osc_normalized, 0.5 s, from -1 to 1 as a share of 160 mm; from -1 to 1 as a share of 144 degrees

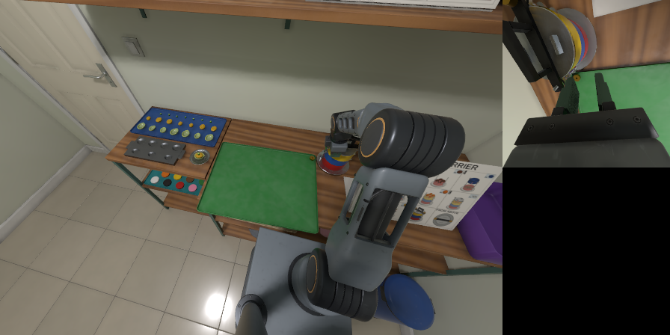R 564 -53 178, 17 -23 -96, -98 -7 -16, 30. Base. Head 14 55. Camera 9 184 744, 55 14 -82, 25 -97 0

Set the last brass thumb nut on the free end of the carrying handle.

[0.194, 0.267, -0.235, -0.051, 0.023, 0.146, 0.37, 0.000, 0.000, 0.000, 0.000, 0.000]
